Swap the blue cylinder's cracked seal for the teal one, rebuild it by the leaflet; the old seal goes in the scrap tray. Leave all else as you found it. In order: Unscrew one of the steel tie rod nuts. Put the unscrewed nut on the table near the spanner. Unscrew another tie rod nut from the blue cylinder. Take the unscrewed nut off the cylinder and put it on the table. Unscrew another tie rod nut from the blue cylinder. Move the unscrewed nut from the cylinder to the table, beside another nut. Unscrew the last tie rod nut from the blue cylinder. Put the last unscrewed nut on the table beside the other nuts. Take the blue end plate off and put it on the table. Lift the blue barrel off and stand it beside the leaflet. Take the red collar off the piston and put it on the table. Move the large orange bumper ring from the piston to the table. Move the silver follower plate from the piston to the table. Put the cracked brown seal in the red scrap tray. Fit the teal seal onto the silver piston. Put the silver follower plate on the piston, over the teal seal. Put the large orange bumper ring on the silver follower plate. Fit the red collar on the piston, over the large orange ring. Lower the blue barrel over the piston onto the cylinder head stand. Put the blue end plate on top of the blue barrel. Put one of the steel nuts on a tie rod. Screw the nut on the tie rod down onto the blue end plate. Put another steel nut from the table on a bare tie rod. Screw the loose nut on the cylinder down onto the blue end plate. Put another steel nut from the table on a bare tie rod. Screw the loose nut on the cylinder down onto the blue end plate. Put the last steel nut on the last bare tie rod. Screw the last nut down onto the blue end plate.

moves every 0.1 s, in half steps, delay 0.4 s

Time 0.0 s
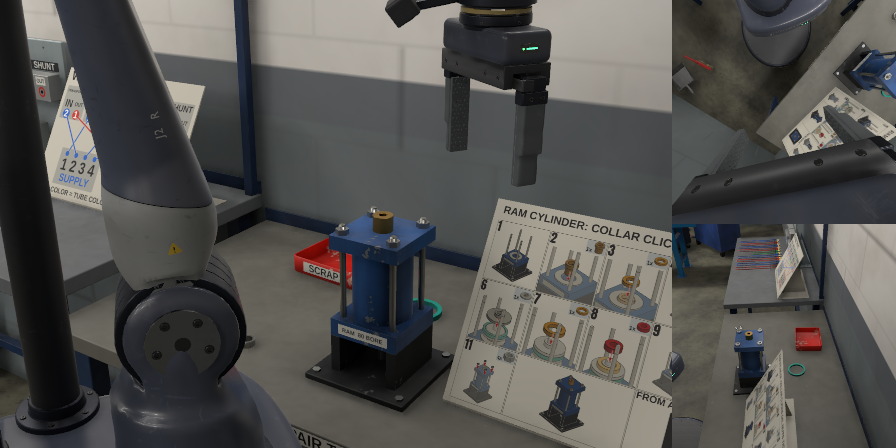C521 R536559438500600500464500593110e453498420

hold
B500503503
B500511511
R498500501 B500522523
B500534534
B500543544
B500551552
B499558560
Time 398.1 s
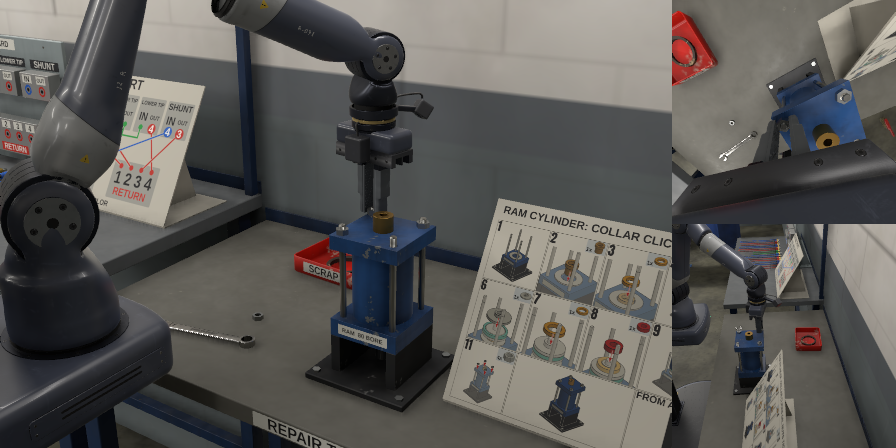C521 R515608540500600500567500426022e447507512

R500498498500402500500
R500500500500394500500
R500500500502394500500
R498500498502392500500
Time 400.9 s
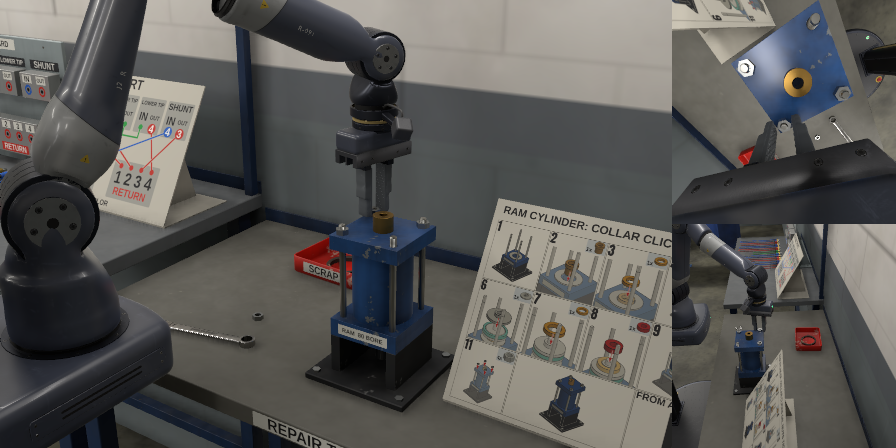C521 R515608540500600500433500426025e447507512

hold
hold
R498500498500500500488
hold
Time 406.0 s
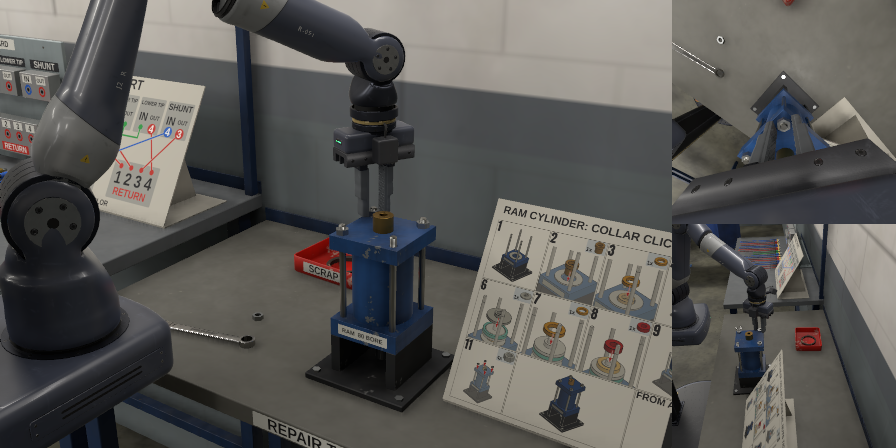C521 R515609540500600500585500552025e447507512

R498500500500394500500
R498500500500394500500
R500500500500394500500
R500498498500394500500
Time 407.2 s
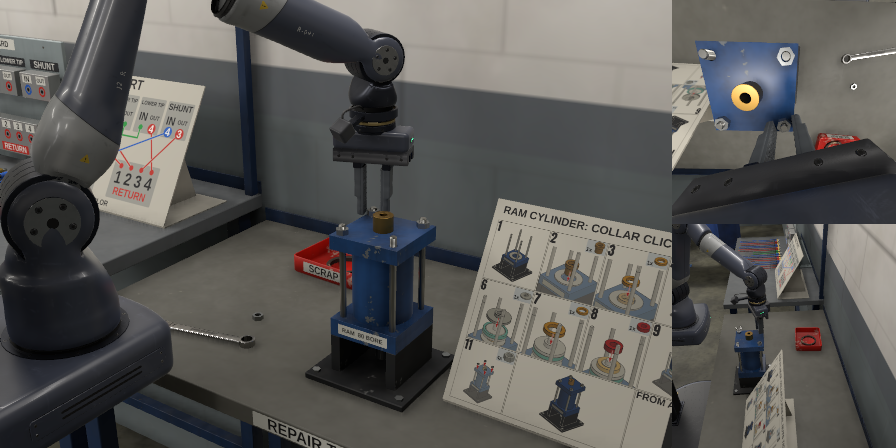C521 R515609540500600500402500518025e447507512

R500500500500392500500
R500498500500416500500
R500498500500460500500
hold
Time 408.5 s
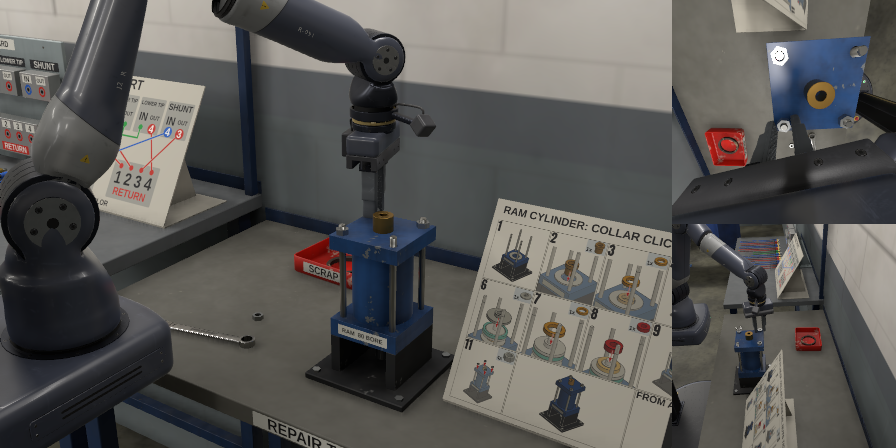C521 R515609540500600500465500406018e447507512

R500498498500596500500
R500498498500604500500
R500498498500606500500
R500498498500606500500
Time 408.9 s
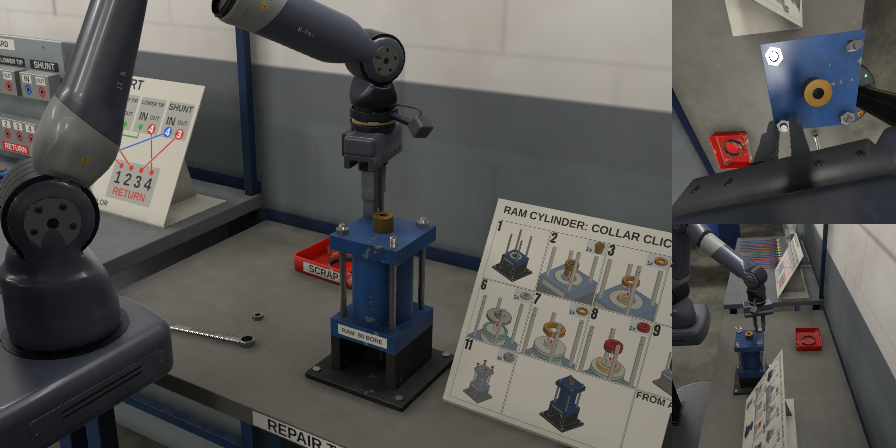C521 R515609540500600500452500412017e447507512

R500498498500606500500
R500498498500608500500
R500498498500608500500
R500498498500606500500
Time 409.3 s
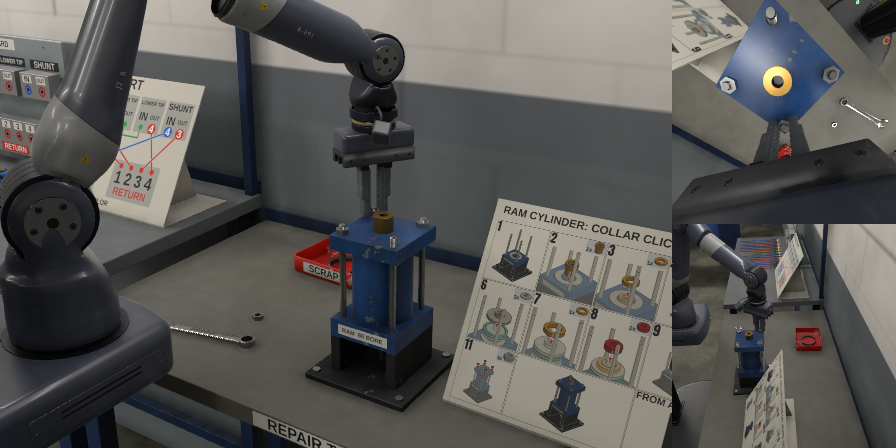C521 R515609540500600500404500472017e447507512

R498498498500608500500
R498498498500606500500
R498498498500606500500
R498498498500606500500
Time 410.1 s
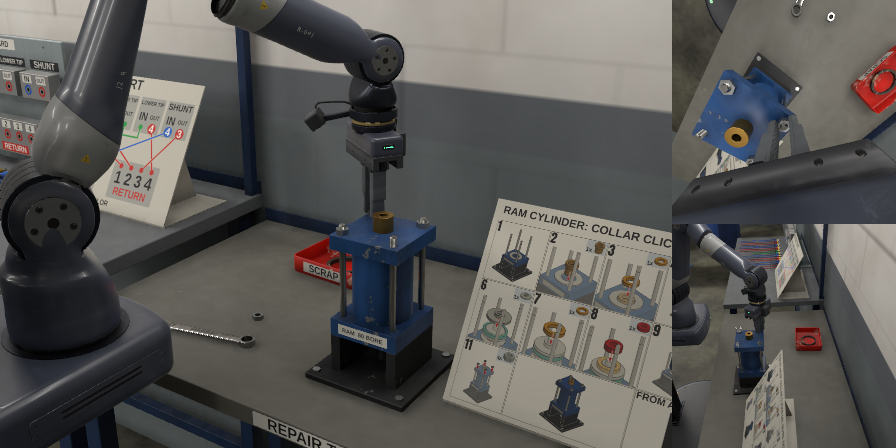C521 R515609540501600500486501599017e447507512

R498498500500608500500
R498498500500608500500
R500498500500608500500
R500498500500606500500
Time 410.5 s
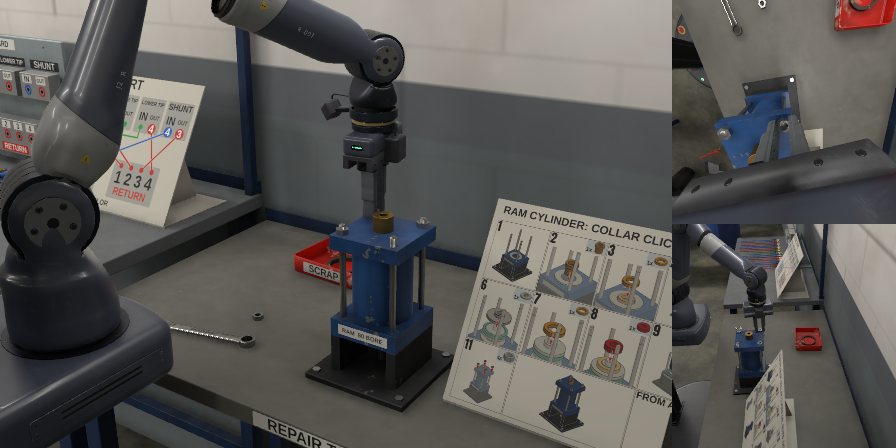C521 R515609540500600500553500585017e447507512

R500498500502608500500
R500498500502606500500
R500498500500608500500
R500498500500606500500
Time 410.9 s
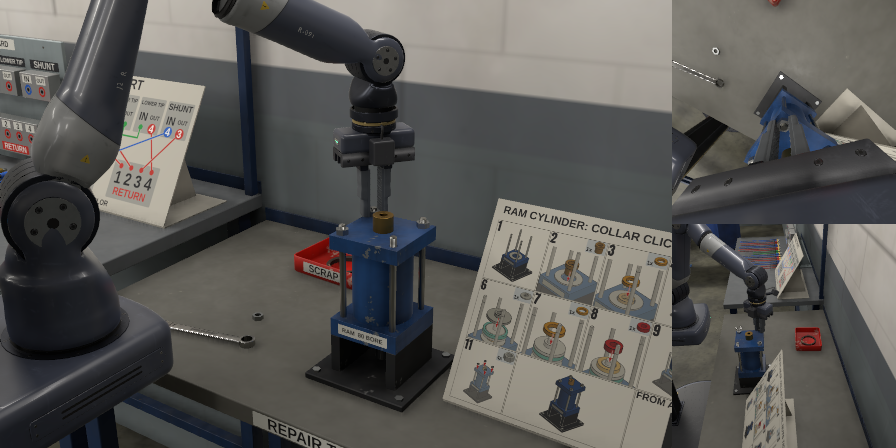C521 R515609540500600500598500519017e447508512

R500498500500582500510
R500498500500540500508
hold
hold
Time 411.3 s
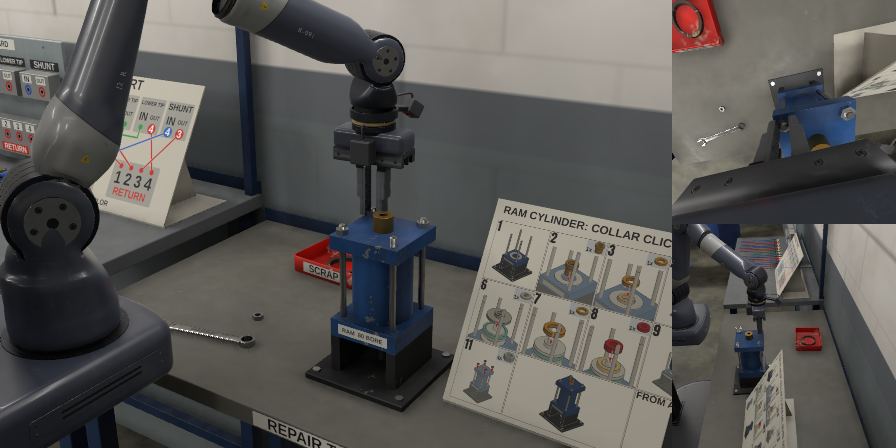C521 R515609540500600500582500443017e447508512

hold
R498500498
R498500498500476500500
R498500498500432500500
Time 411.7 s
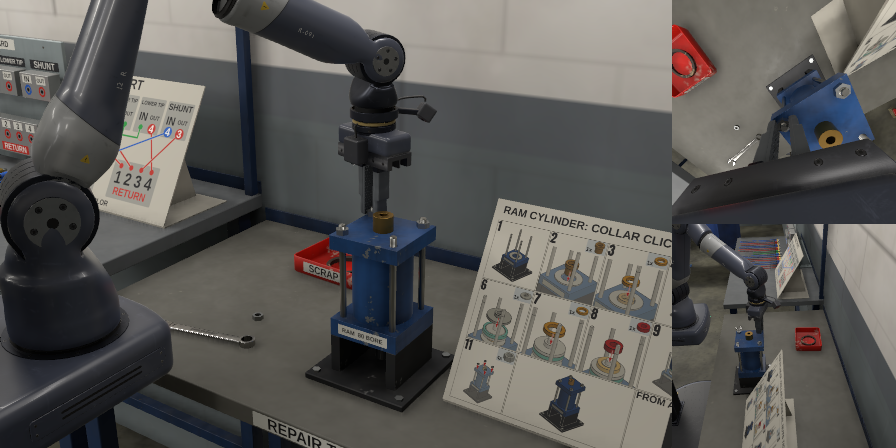C521 R515609540500600500563500422022e447508512

R500500498500402500500
R500498500500394498500
R498498500500396500500
R498500498500394500500
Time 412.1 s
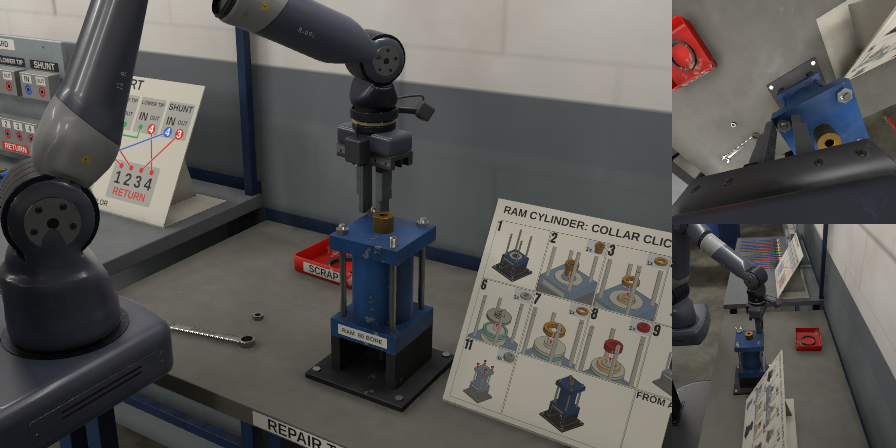C521 R515609540500600500579500439025e447508512

R500500498500394500500
R500498498500392500500
R500498500500392500500
R500500500500394500500
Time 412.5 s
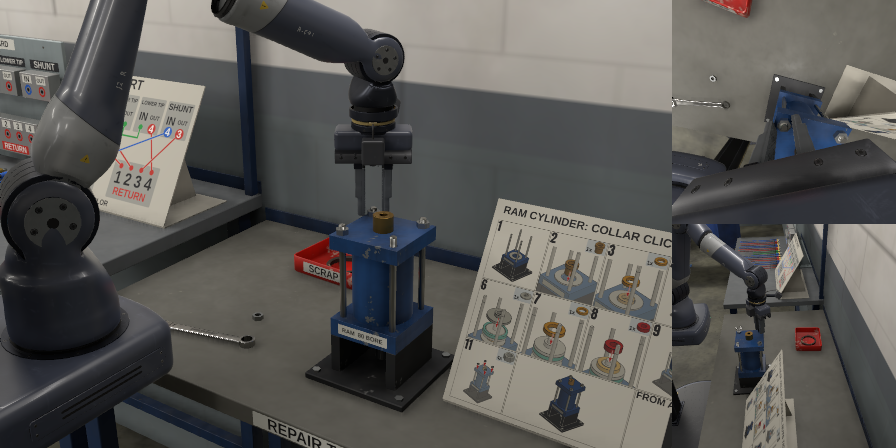C521 R514609540500600500600500504025e447507512

R498500500500394500500
R498500498500392500500
R500498498500394500500
R500498500500394500500
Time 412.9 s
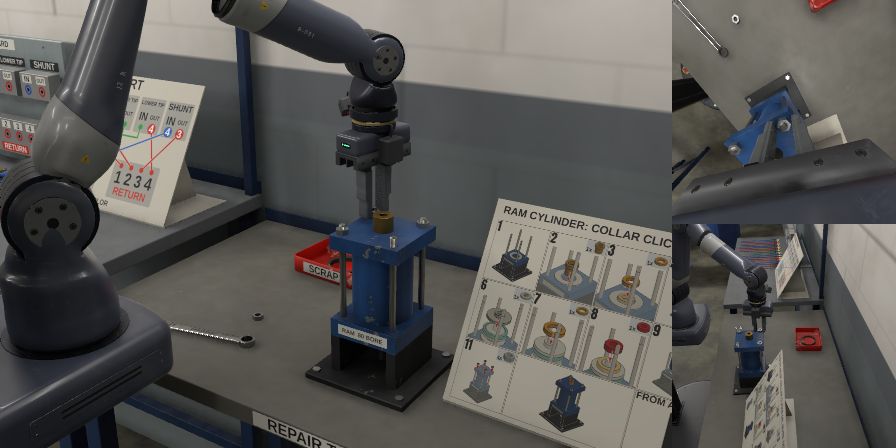C521 R515609540500600500566500575025e447507512

R500500500500392500500
R498500498500392500500
R498500498500394500500
R500498500500394500500
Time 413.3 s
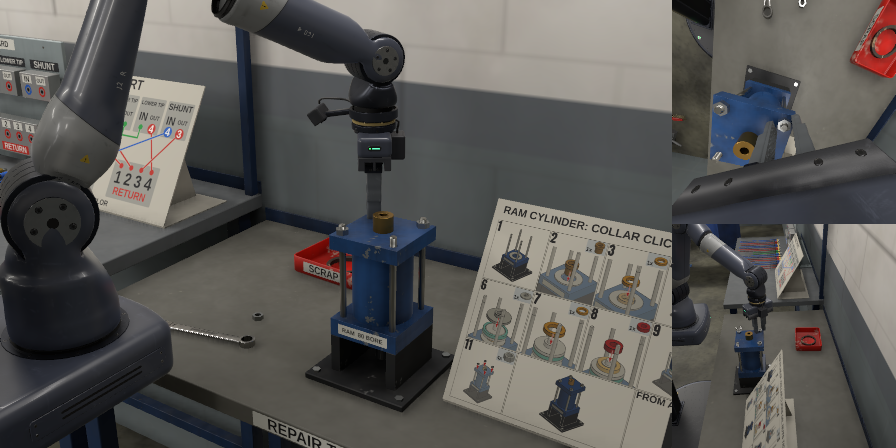C521 R515609540500600500482500598025e447507512

R500498500500394500500
R500500498500392498500
R498500498500392498500
R498498500500394500500
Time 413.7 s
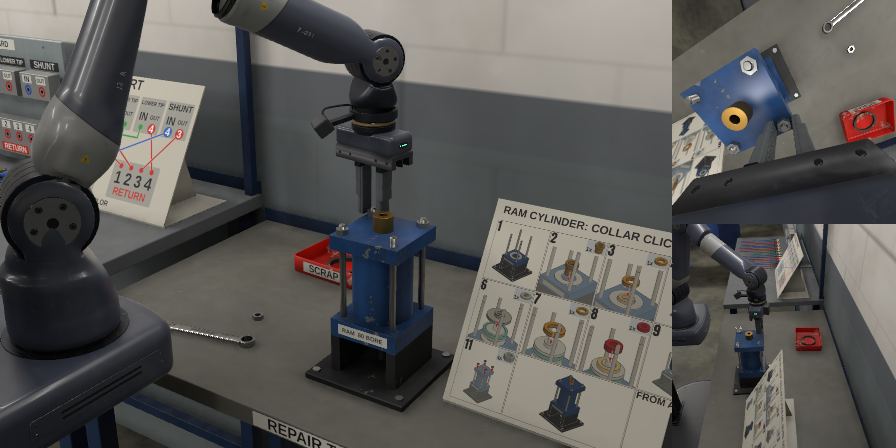C521 R514609540500600500422500563025e447507512

R500498500500394500500
R500500498500394500500
R500500498500394500500
R498500500500392498500
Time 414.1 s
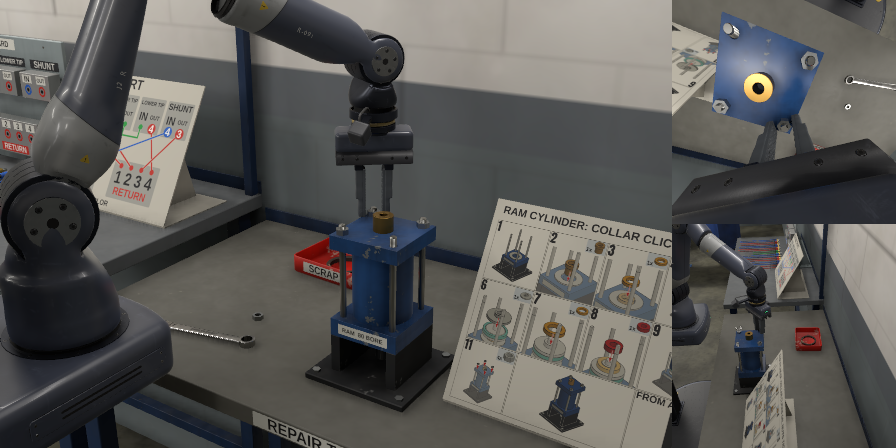C521 R515609540500600500401500487025e447507512

R498498500500416498500
R500498498500460500500
hold
hold
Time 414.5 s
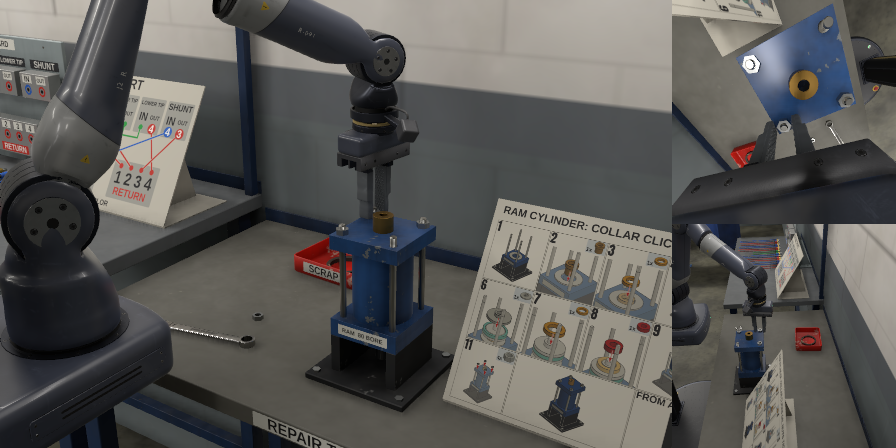C521 R515609540500600500441500420025e447508512

R498498500
hold
hold
hold
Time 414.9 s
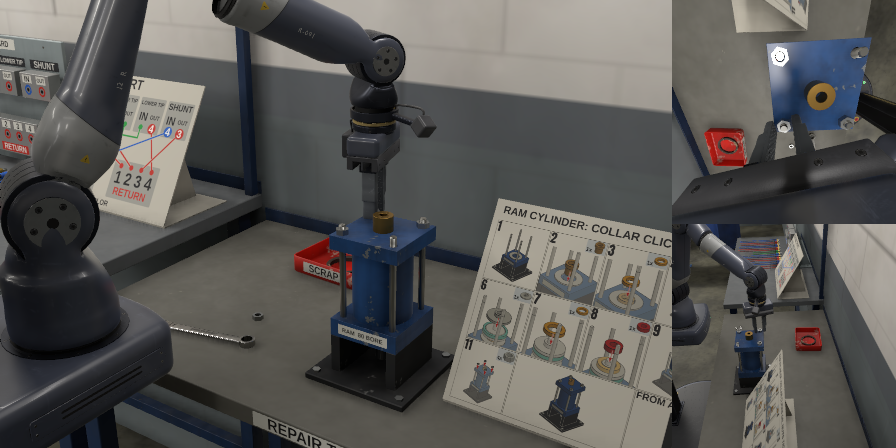C521 R515609540500600500465500406025e447508512

R500500498500500500484
hold
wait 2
R498500500500524500500
R498500500500566500500
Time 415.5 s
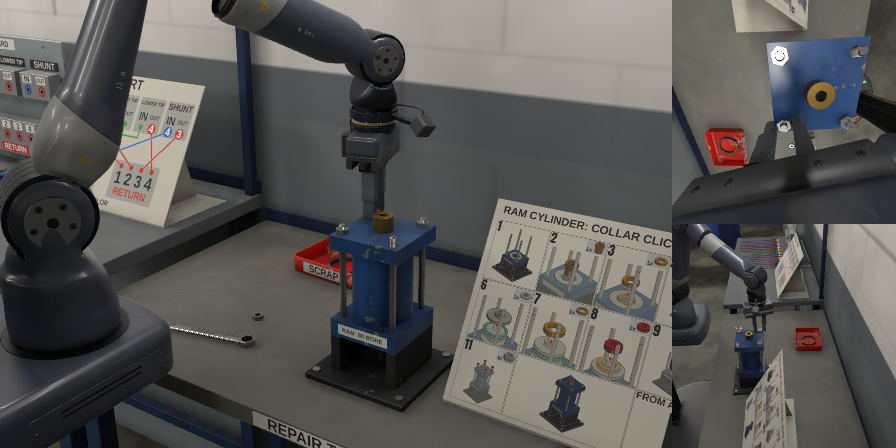C521 R515609540500600500465500406020e447507512

R498500500500594500500
R498500500500604500500
R500500500500604500500
R500500500500604500500
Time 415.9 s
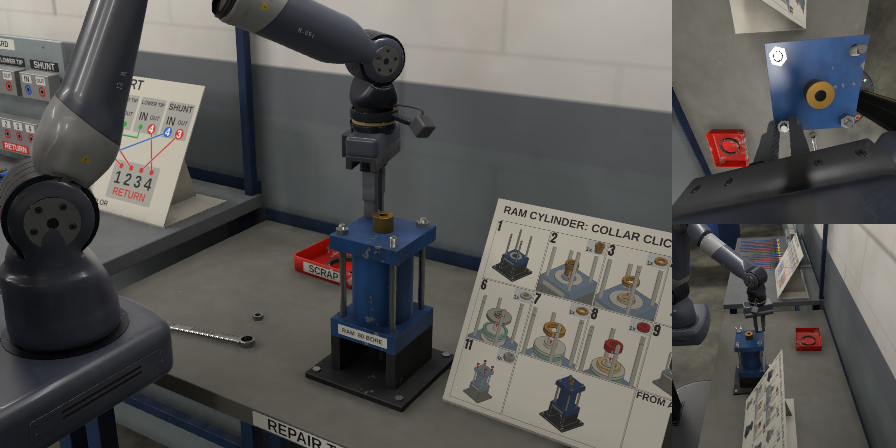C521 R515609540500600500459500409016e447507512

R500500500500606500500
R500500500500606500500
R500500500500604500500
R500500500502604500500
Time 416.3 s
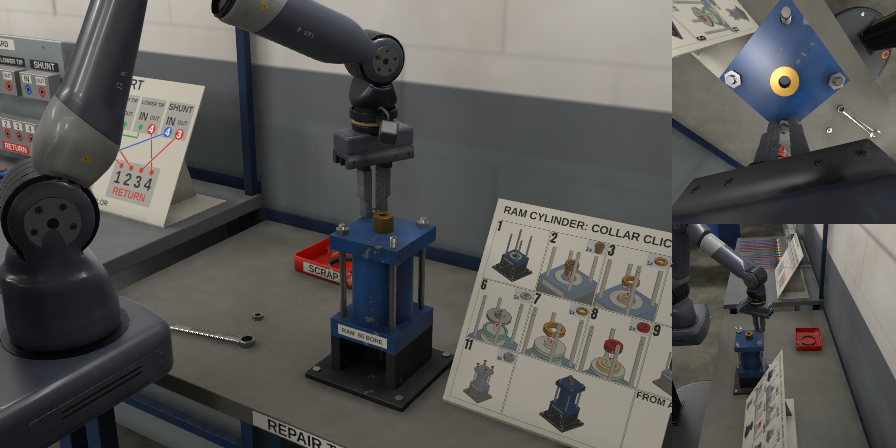C521 R515609540500600500408500461016e447507512

R500500500502606500500
R500500500500604500500
R500500500500604500500
R500500500500604500500
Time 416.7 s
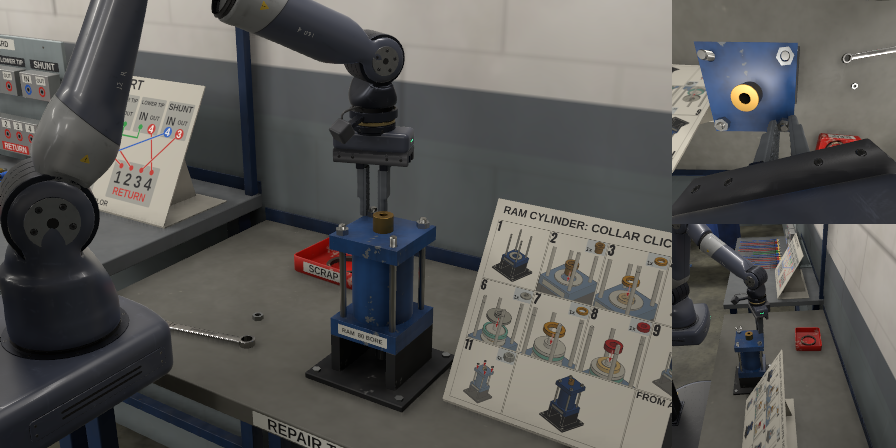C521 R515609540500600500407500538016e447508512

R500500500502604500500
R500500500502606500500
R500500500500606500500
R500500500500604500500
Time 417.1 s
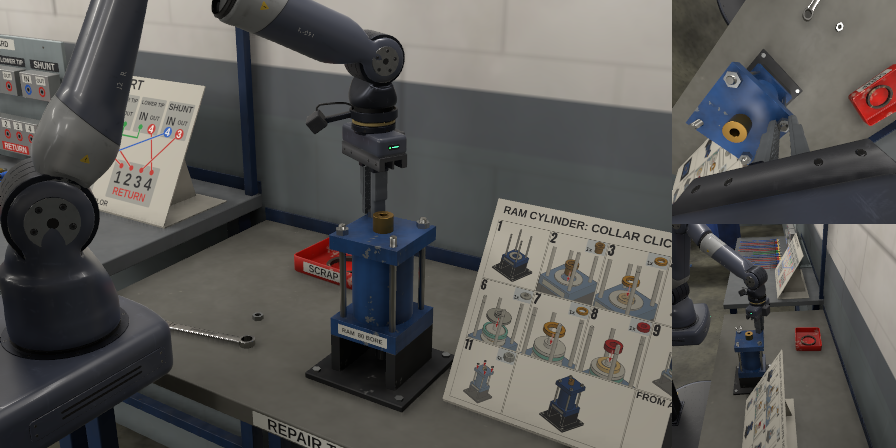C521 R515609540500600500462500592016e447508512

R500500498500604500500
R500500498500604500500
R500500498500594500500
R500500498500574500500
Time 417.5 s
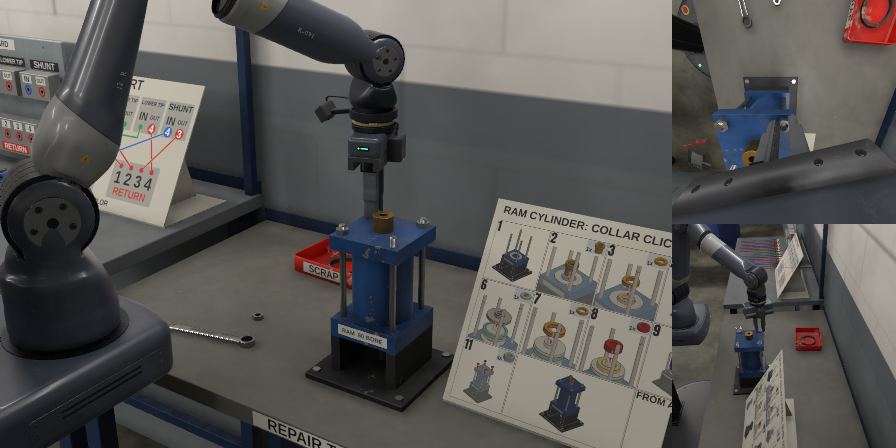C521 R515609540500600500539500592016e447508512

R500500498500562498500
R500500500500558498500
R500500500500544500500
R500500500502522500500
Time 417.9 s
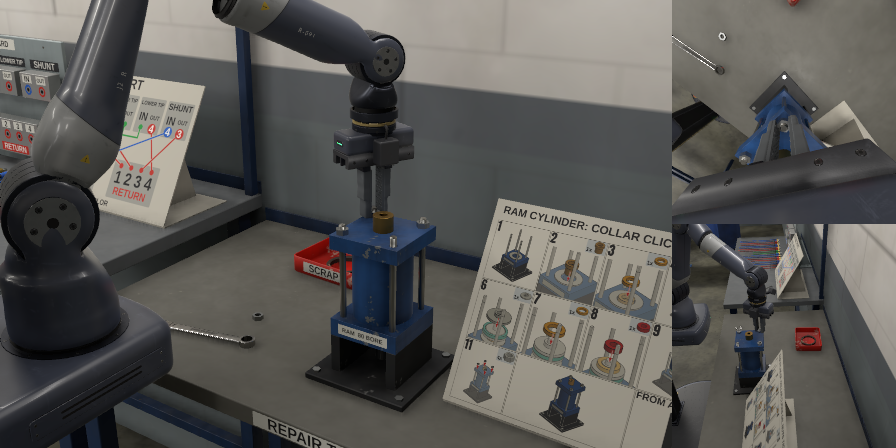C521 R515609540500600500591500541016e447508512

hold
hold
hold
hold
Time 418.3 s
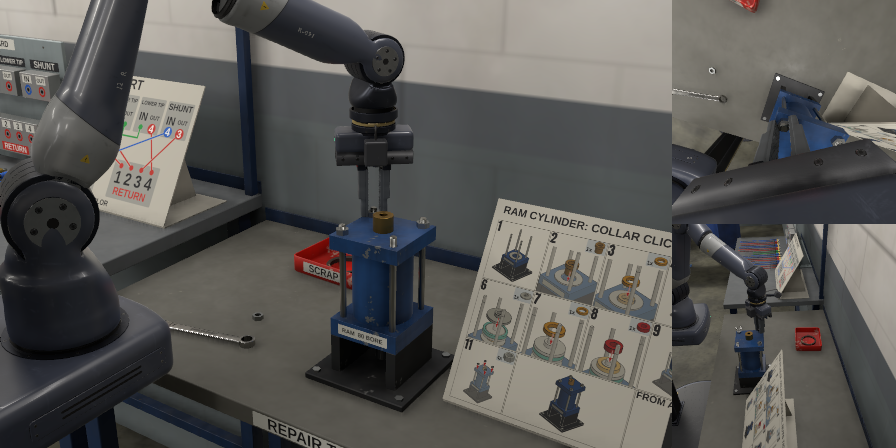C521 R515609540500600500600500502017e447508512

hold
R500500498500502500510
R500500498500502500509
hold
R498498500
R498494500
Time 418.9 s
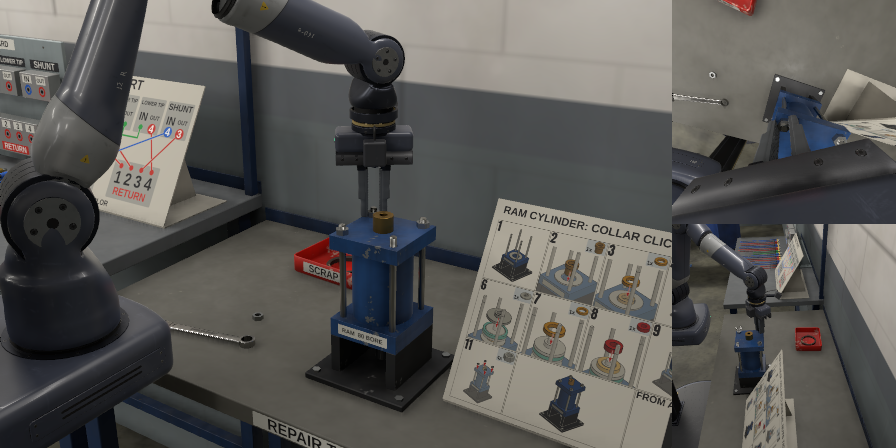C521 R515609540500600500600500500017e447508512

R498478500
R500464498500498500500
R498462498500488500503
R496468500500476500500
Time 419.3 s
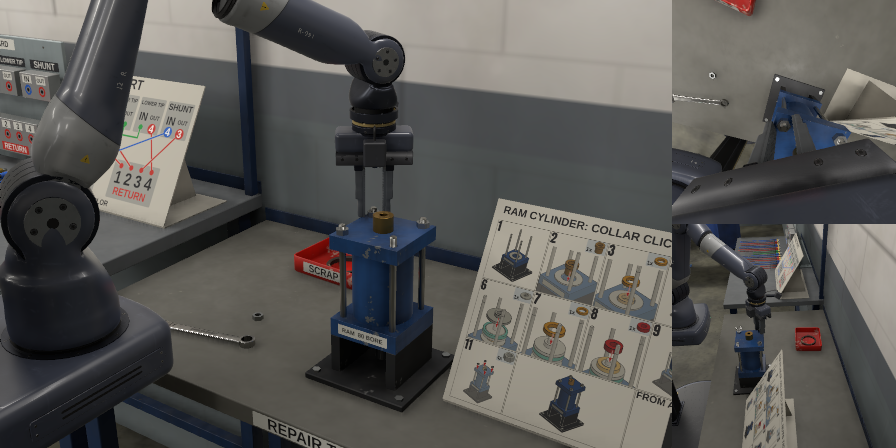C521 R515609540500600500600500499026e447508512

R494478504500468500500
R490486505500464500500
R486492507500460500500
R479498511500456500500
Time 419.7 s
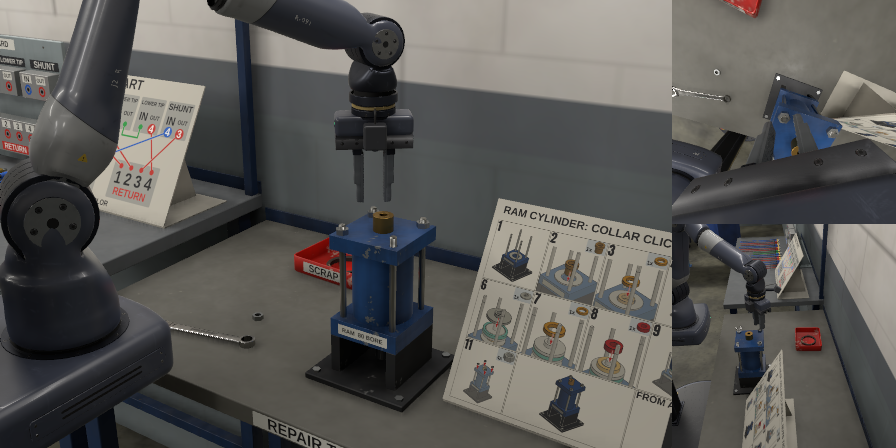C521 R514602540500600500600500505029e444506511

R463510520500450500500
R448522530500442500500
R436538536500432500500
R431550541500424500500
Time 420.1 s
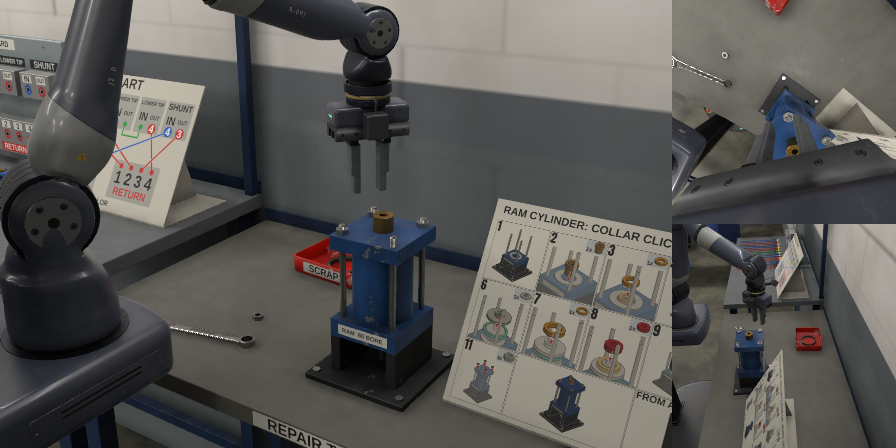C521 R512600542500600500594500533029e442505511

R430560539500422500500
R430566539500420500500
R432568539500420500500
R436570536500420500500
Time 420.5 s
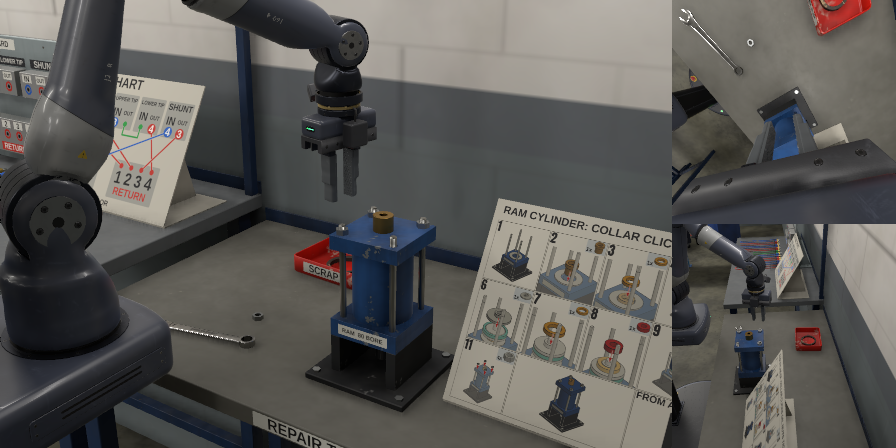C521 R501606549500600500569500572029e438504512

R440572534500420500500
R442576534500418502500
R444580532500418502500
R448584528502420500500
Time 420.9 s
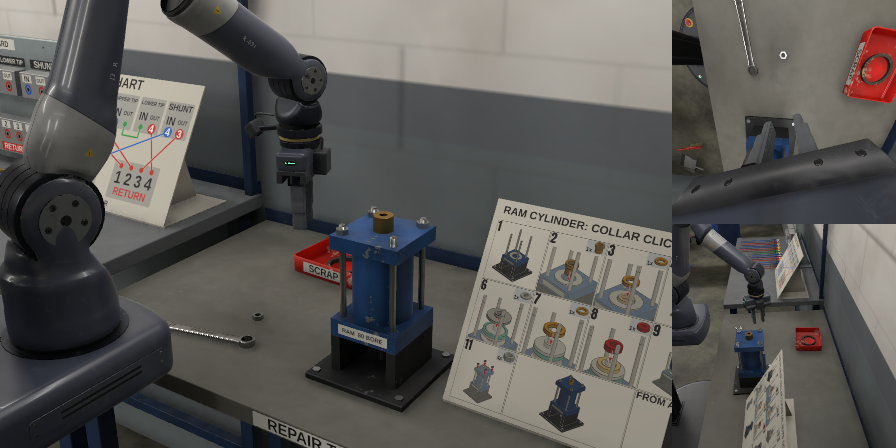C521 R486621558501600500516500599029e437505518

R455584523502422500500
R465584520500426500500
R477574514500436500500
R486562507502448500500
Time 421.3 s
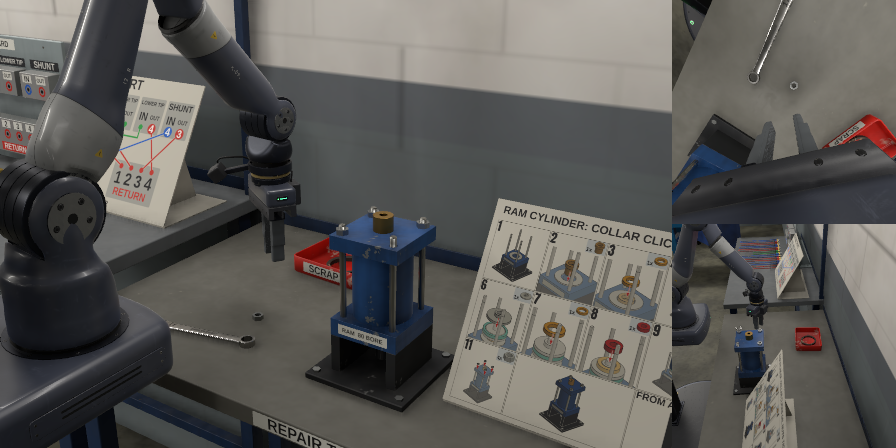C521 R474638566500600499456501590029e440509529

R494546500502468500500
R498532498
R500514500500498500500
hold
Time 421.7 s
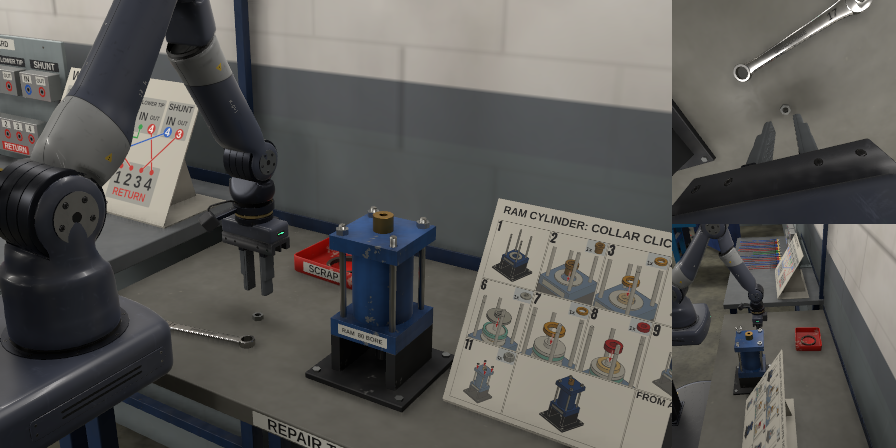C521 R467656570501600500417501555029e444519542

hold
hold
hold
R500512496
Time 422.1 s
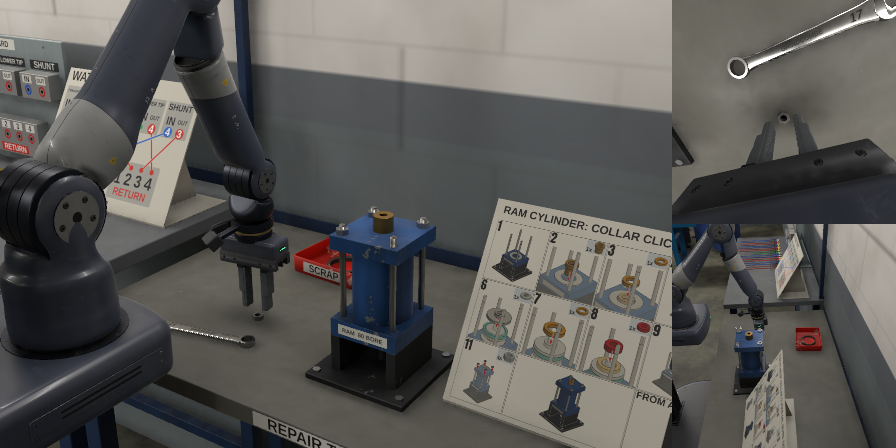C521 R466662570501600500412501547029e447524547

R500524496
R500524496
R500518496
hold
R500502500
hold
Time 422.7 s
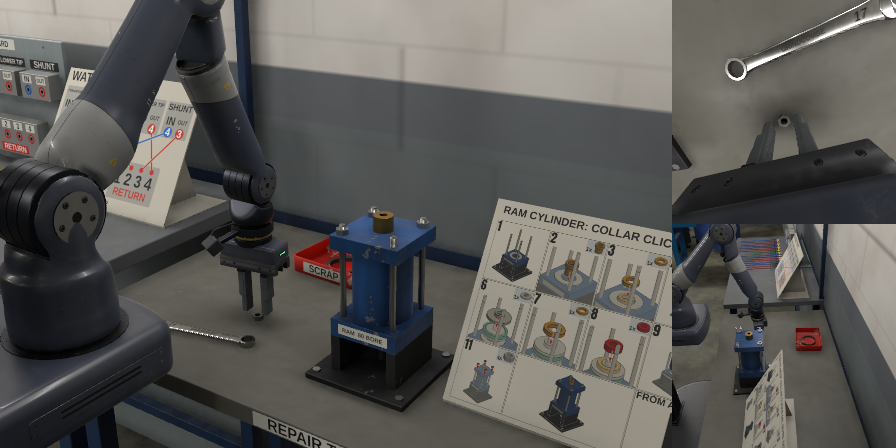C521 R466665570500600500412500547029e449526548

R500498498500500500483
R500498498
hold
hold
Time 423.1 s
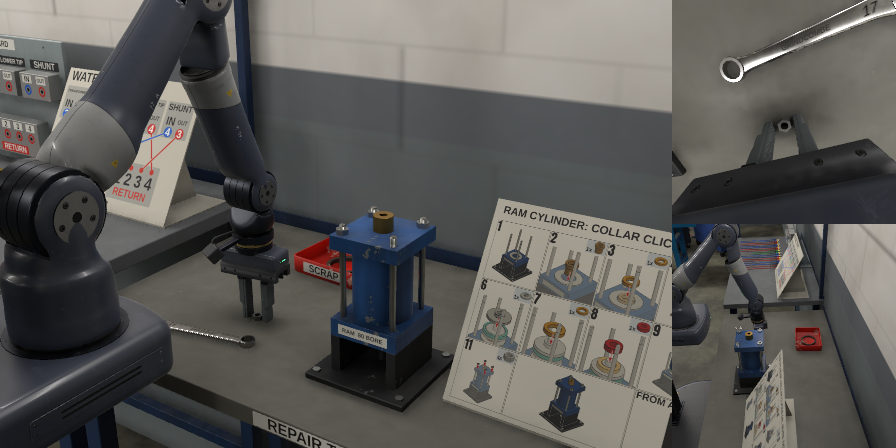C521 R466667570501600500412501547029e450528550

hold
hold
hold
hold
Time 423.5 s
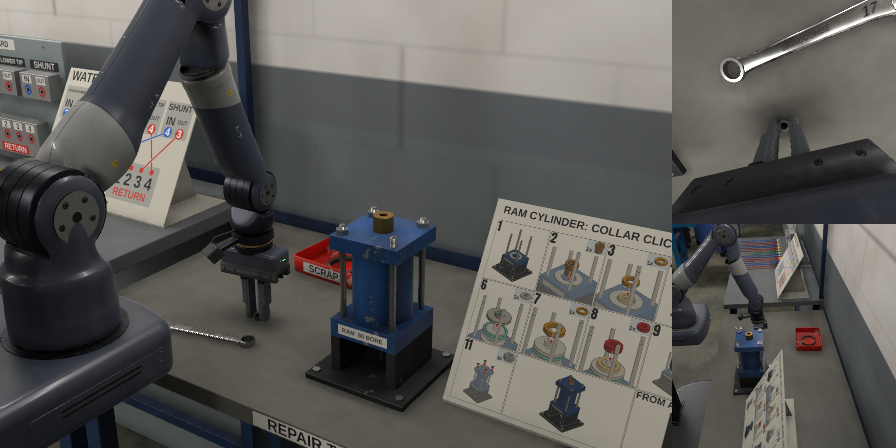C521 R466667570500600500412501547017e450528549

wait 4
R500478498500496500500
R500454498500490500500
R502432496500478500500
R506418494500464502500
R511406487500454502500
R515400479500450500500
R522398472500448500500
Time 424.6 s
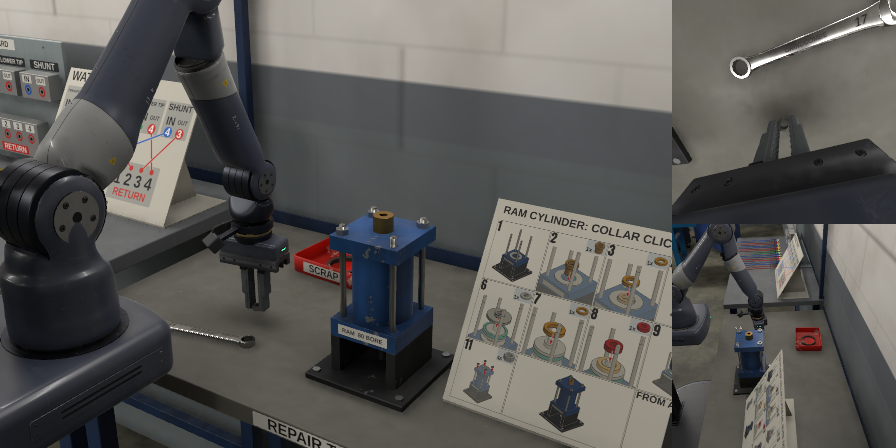C521 R466661569501600500409501542017e448524547

R530404466500450500500
R539408459498450500500
R545414453498448500500
R551422447500448500500
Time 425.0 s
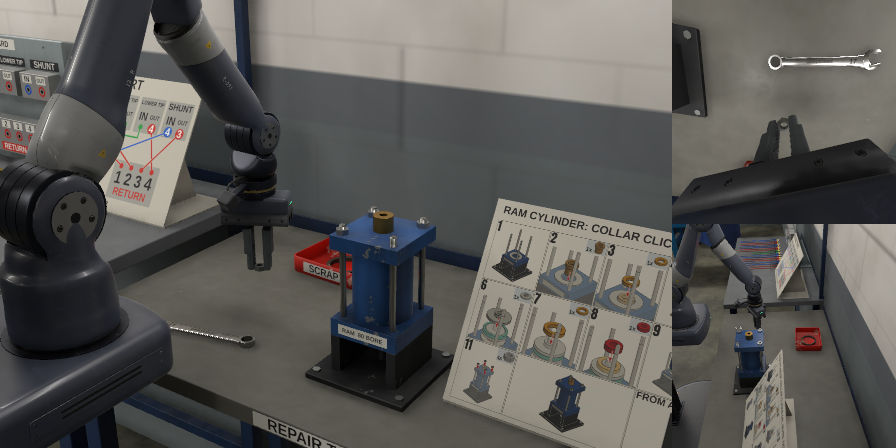C521 R469640566500600500400500508017e440511533

R554428440500448498500
R558438436498448498500
R564444434498448500500
R568452431498448500500
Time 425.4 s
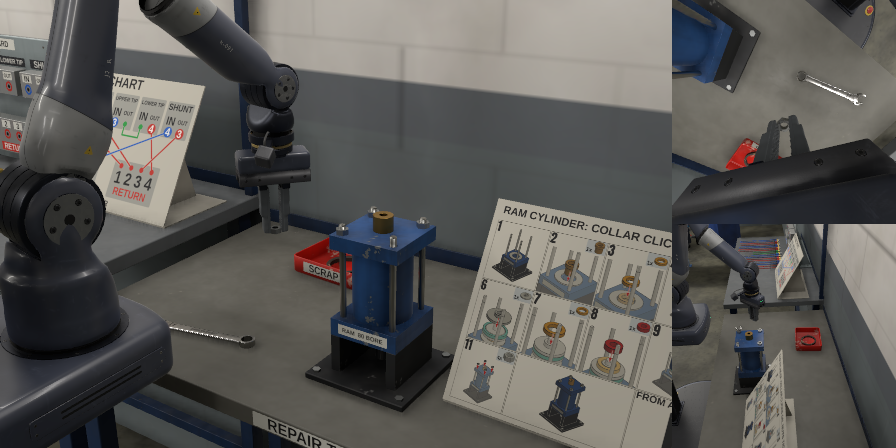C521 R478620557500600500405500470017e432503518

R569458427500448498500
R571466425500448498500
R571474423498448500500
R573482421498448500500
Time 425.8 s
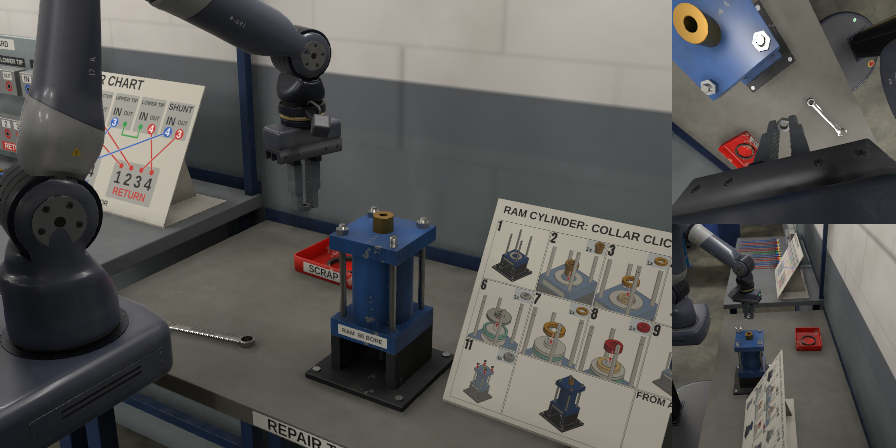C521 R491606543500600500424500436017e429501508

R569490425500450498500
R560500436500456498500
R549510449498460500500
R534518464498460500500
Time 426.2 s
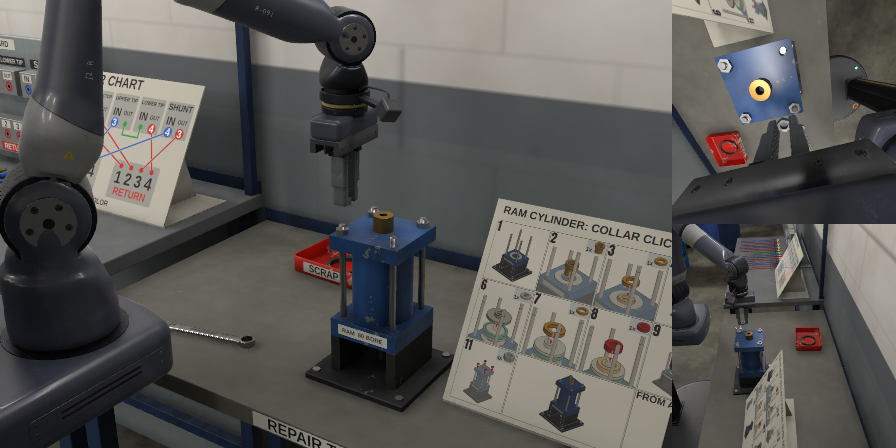C521 R506599526499600500454500411017e433501504

R521520479500462498500
R507522491500476498500
R500524498
R500516500
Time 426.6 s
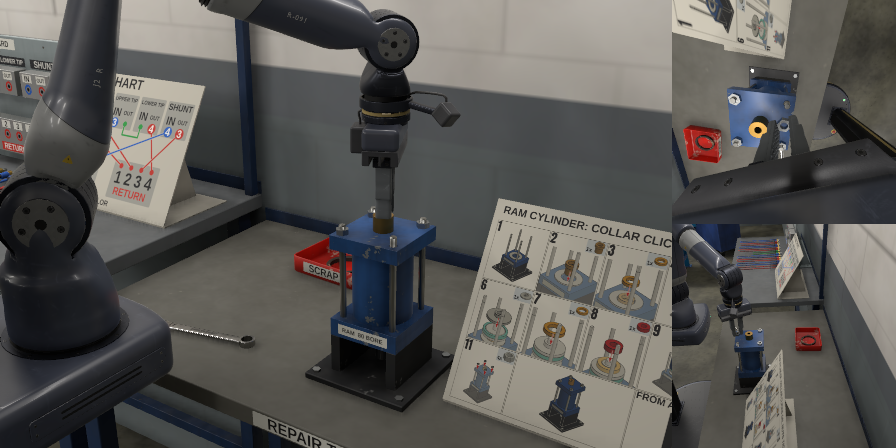C521 R518600513499600500485500401017e442504501

hold
hold
hold
hold
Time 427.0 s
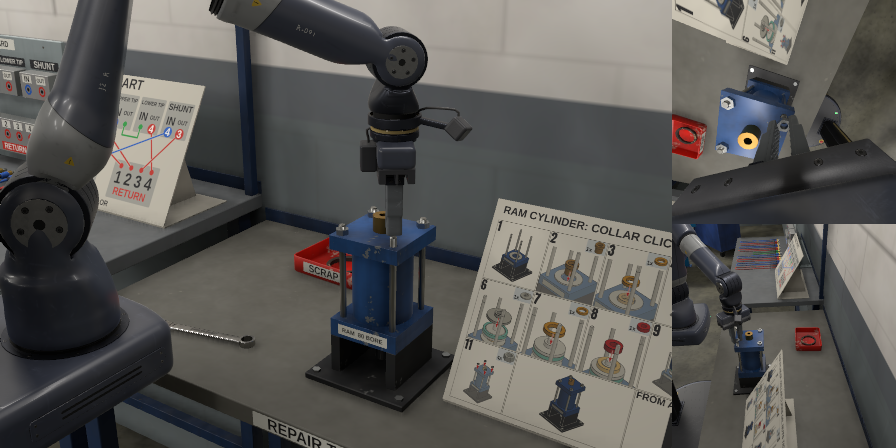C521 R520605511500600500500500400017e446505501

R498500500
hold
R498502500500508500500
R498504500500522500500
R498508500500534500500
R500508498500536500500
R498510498500528500500
R498508500500514500500
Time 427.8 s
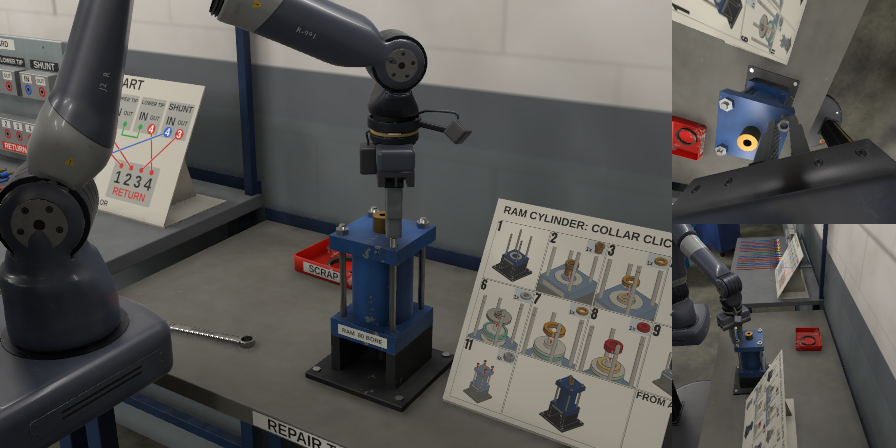C521 R520605511500600500498500400017e446506501

R498506500
hold
hold
hold
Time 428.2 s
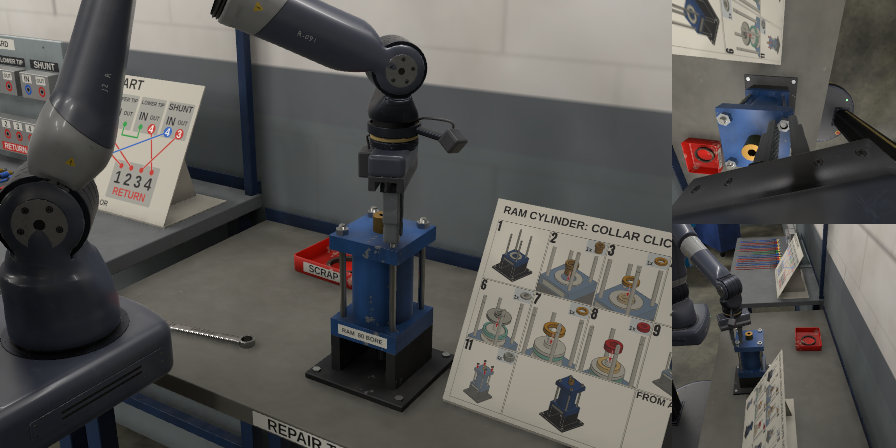C521 R520607511500600500474500403017e447506501

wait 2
R498504500500544500500
R498504500500588500500
R498504500500602500500
R498504500500604500500
R498504500500608500500
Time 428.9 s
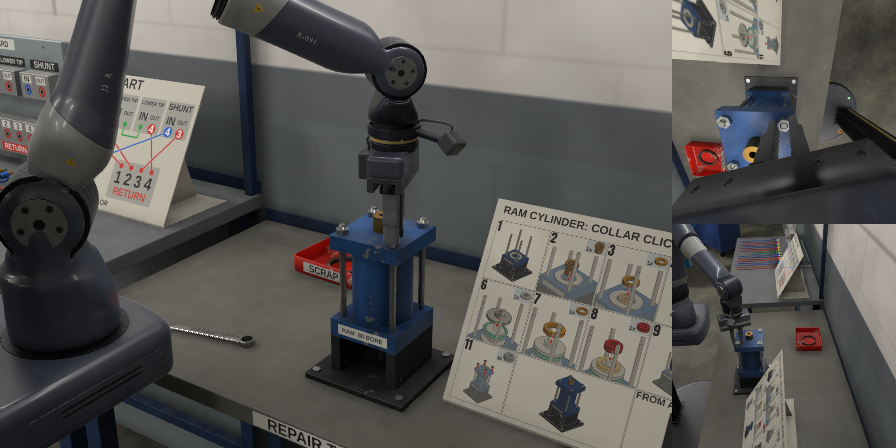C521 R520608511500600500472500404017e447506501

R498504500502606500500
R498504500502604500500
R498504500500608502500
R498504500500606502500
